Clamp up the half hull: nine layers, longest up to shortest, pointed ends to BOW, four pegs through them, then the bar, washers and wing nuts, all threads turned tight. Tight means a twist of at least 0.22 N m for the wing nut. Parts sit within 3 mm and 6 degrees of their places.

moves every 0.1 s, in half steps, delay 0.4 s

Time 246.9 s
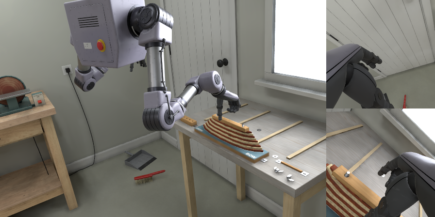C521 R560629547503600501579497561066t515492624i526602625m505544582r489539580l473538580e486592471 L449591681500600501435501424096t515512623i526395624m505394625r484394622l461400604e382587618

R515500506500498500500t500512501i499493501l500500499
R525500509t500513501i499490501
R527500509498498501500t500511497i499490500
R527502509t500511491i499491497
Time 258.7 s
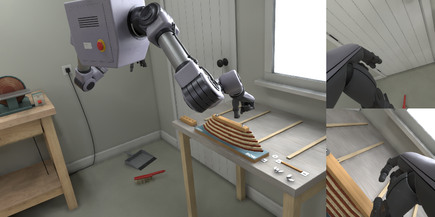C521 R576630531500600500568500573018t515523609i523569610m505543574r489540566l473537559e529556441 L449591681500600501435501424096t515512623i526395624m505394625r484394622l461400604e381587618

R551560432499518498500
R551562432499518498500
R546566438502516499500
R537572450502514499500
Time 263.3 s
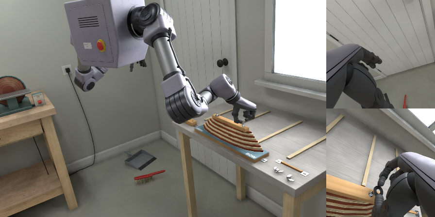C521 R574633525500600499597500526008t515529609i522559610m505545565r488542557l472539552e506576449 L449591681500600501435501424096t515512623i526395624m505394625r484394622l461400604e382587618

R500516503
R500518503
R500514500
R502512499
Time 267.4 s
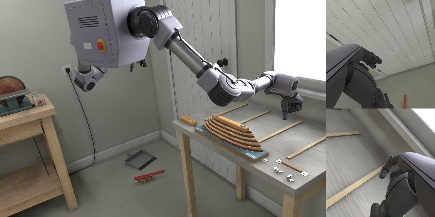C521 R631639541499600500555500584033t515513611i524579612m505544574r489540566l473537559e548577484 L450591681500600501435501424096t515512623i526395624m505394625r484394622l461400604e382588618

hold
R500500500500500500500
B493498497
B481494490
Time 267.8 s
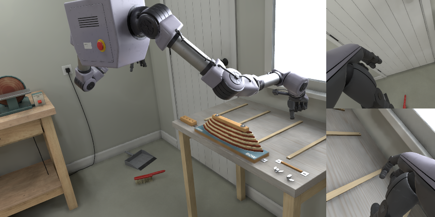C521 R635641542500600500550500587033t515513611i524579612m505544574r489540566l473537559e551576491 L449591681500600501435501424096t515512623i526395624m505394625r484394622l461400604e382587618

B466490482
R498502491 B454487476
B445485472
B440484470
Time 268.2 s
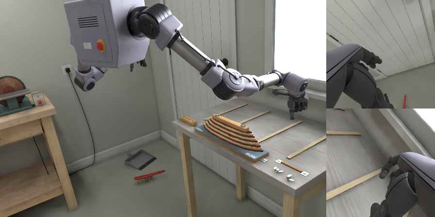C521 R634640539500600500551500586033t515513611i524579612m505544574r489540566l473537559e549576487 L450590678500600501434501425096t515512623i526395624m505394625r484394622l461400604e381587615

B438483469
B441484470
B449486473
B458488478
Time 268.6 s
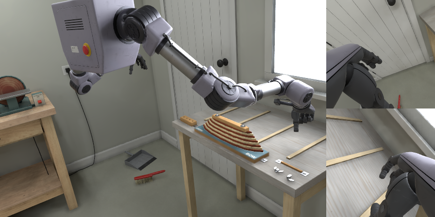C521 R624640503500600500557500582033t515513611i524579612m505544574r489540566l473537559e536576459 L451591657500600501429501430096t515512623i526395624m505394625r484394622l461400604e378587600

B471492485
B485496492
hold
hold
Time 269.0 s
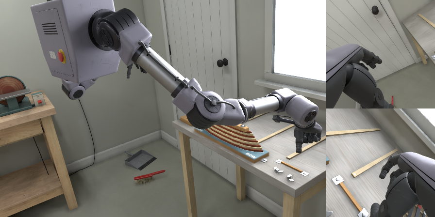C521 R610641467500600500564500577033t515513611i524579612m505544574r489540566l473537559e520576430 L451591634500600501423500436096t515512623i526395624m505394625r484394622l461400604e374587584

hold
hold
hold
hold
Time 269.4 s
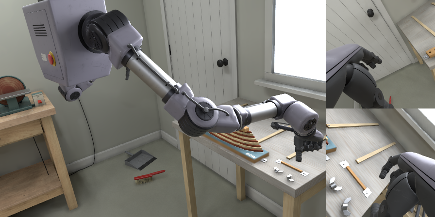C521 R608641462500600500565500576033t515513611i524579612m505544574r489540566l473537559e517576426 L451591631501600501422501437096t515512623i526395624m505394625r484394622l461400604e373587581

R495506497501504502500t500502498i500498498
R489512493502508503500t500505498i499495498
R487516493504510505500t500509498i499492498
R489514493504510505500t500511499i499490499
R489514493504510505500t500510499i499489500
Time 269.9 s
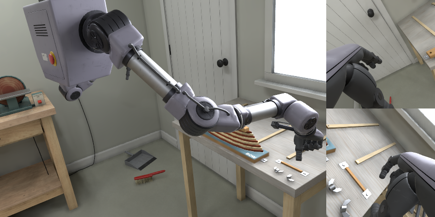C521 R608641462500600500565500576033t515513611i524579612m505544574r489540566l473537559e516576426 L451591631501600501422501437096t515512623i526395624m505394625r484394622l461400604e373587582

R487514490502512503500t500509499i499495500
R485514491502512503500t500506500i500495500
R487516493504510505500t500495500i500498499
R489516493504510505500t500496499i499495498m500500498r500501498l500500498
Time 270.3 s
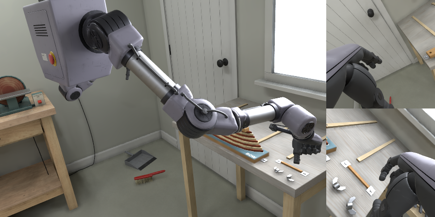C521 R606644461497600502570501571018t515523609i523569610m505544574r489540566l473537559e514577424 L451591631501600501422501437096t515512623i526395624m505394625r484394622l461400604e373587582

R488516492502510506500t500496500i500499500m500500501r500500501l500500501
R485516491502510506500t500503500m500500501r500500501l500500501
R487516493504510505500t500504500i500501501l500500501
R489516493502512503500t500505500
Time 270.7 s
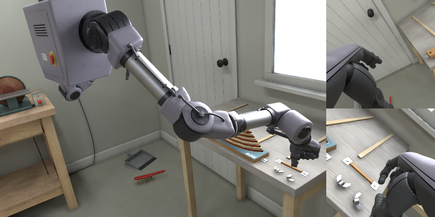C521 R603647459494600505575501566011t515527609i522563609m505544574r489540566l473537559e512578422 L451591631500600501422501437096t515512623i526395624m505394625r484394622l461400604e373587582

R491518495502512503500t500502499i500497499m500500499r500500499l500500499
R492520496t500501500i500499500m500499500r500500499l500500499
R495520497501502502500m500499500l500501500
R496522498t500501501i500502501m500500501r500500501l500500501
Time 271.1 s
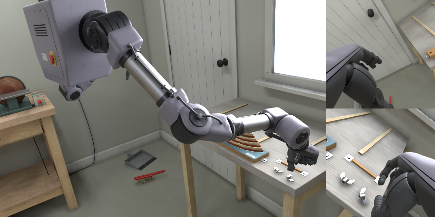C521 R600650457491599508580503560010t515528608i522562609m505544574r489540566l473537560e510579421 L451591631500600501422501437096t515512623i526395624m505394625r484394622l461400604e373587582

R498520501m500501500r500500501
R500520500i500501500
R500520500
R500522500
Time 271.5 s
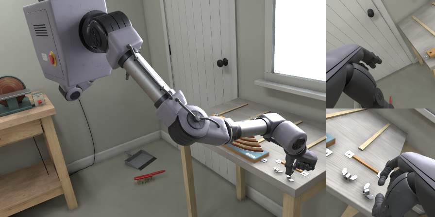C521 R599654456490599509583503556007t515530608i522561609m505543574r489540565l473538559e509580422 L451591631500600501422501437096t515512623i526395624m505394625r484394622l461400604e373587582

R500522500
R500520500
R500520500
R500520500
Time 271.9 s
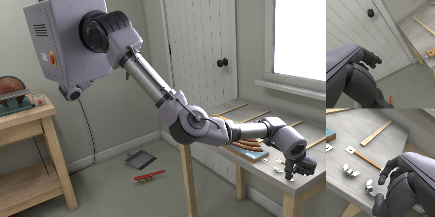C521 R598659456490599509583503556007t516531609i522562609m505544574r489540566l473537560e510581425 L451591631500600501422501437096t515512623i526395624m505394625r484394622l461400604e373587581

R500518500
R500510500
hold
hold
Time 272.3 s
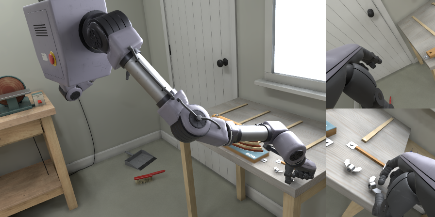C521 R598663456490599509583503556007t516531609i522562609m505544574r489540566l473537560e511581429 L451591631500600501422501437096t515512623i526395624m505394625r484394622l461400604e373587581

hold
Rt500503500i500497500
Rt500505500i500495500
hold
Rt500504500i500495500
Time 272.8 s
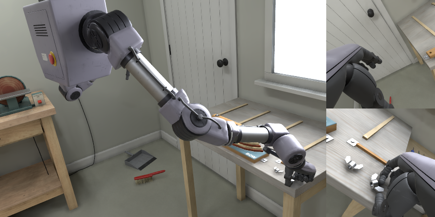C521 R598665457490599509583503556007t516531609i522562609m505544574r489540566l473537560e512581430 L451591631500600501422501437096t515512623i526395624m505394625r484394622l461400604e373587582

Ri500495500
Rt500498499i500499500
Rt501502497i500497497m500500499r500500499l500500499
Rt501507495i499494495m500500497r500500497l500500497
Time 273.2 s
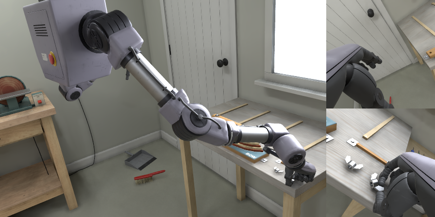C521 R598665457490599509583503556000t516535609i522557610m505544574r489540566l473537560e512581430 L451591631500600501422501437096t515512623i526395624m505394625r484394622l461400604e373587582

Rt501510495i499492495
Rm500500497r500500497
R500494500t502509497i499492496m500500497r500500497l500500498
R502482499m500500497r500500497l500500498
